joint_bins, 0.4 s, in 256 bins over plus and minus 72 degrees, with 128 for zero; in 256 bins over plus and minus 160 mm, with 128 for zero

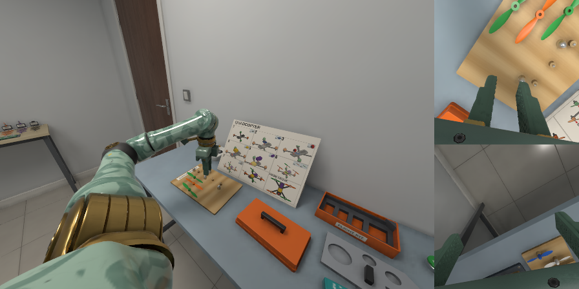R joints 149 81 -133 125 -117 107 -173, 397 -379 137, 0 -1 -100, 0 100 -1, 110. L joints -21 79 48 108 136 -134 15, 370 528 138, 0 -1 -100, 72 69 -1, 25. Torso joints 236. Base. Head 60 26. Camera 156 81 500, 45 78 -44, 86 -50 0

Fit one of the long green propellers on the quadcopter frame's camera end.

128 128 128 128 128 128 128 255 128 128 128 128 128 128 128 57 128 109 134 137 128 128
